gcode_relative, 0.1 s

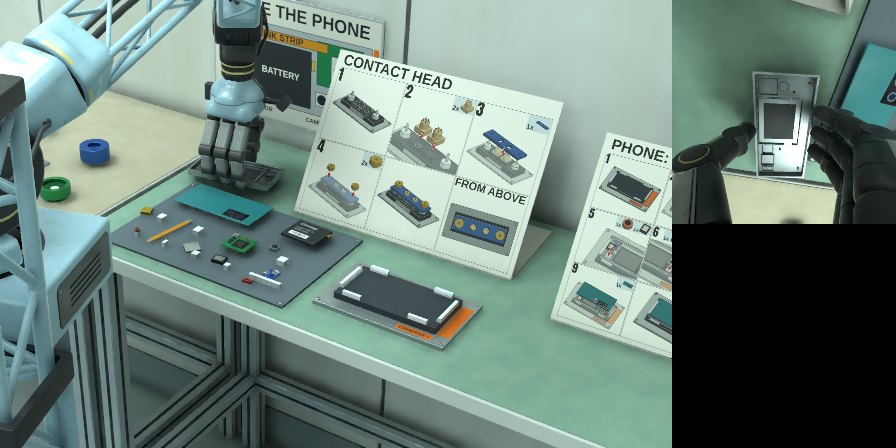R 869 -54 33, -2 0 -100, -99 14 2, 74, tips 0 -50 176, 30 47 178, 0 47 178, -30 46 178. Camera -920 -647 975, 85 19 -49, 24 -97 3

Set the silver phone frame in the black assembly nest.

G91 G1 X-13.7 Y-2.7 Z7.9 A0.0 B0.0 C-2.4 S59.1
